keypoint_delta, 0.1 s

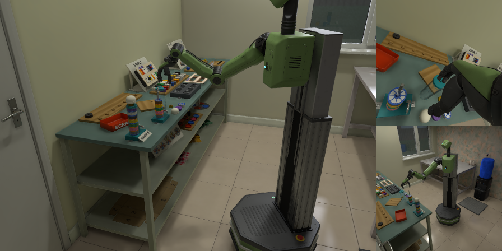R -154 507 1774, 0 100 0, -70 0 72, 70, tips 15 4 125, 24 89 125, 6 90 125, -10 41 66. Base. Camera 741, -1 42 91, 100 2 0

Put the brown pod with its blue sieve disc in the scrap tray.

R477496461510500511491500490t500500500i500500500m500500500r500500499 B500500500
